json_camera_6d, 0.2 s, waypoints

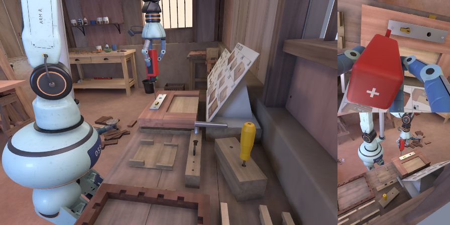R -59 -219 784, 2 90 43, 50 -38 78, 26, tips 0 -47 146, 10 3 148, 2 5 143. Base. Camera 417, -6 -91 -42
{"arm": {"position": [-0.059, -0.219, 0.784], "rotation": [-0.866, -0.200, 0.458, 0.499, -0.384, 0.777], "gripper": 0.026, "thumb": [0.000, -0.047, 0.146], "index": [0.010, 0.003, 0.148], "middle": [0.002, 0.005, 0.143]}, "base": [0.000, 0.000, 0.000]}

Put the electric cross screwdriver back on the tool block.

{"arm": {"position": [-0.019, -0.187, 0.710], "rotation": [-0.928, -0.141, 0.344, 0.371, -0.393, 0.841], "gripper": 0.034, "thumb": [0.000, -0.015, 0.137], "index": [-0.028, -0.016, 0.114], "middle": [0.025, -0.014, 0.117]}, "base": [0.000, 0.000, 0.000]}
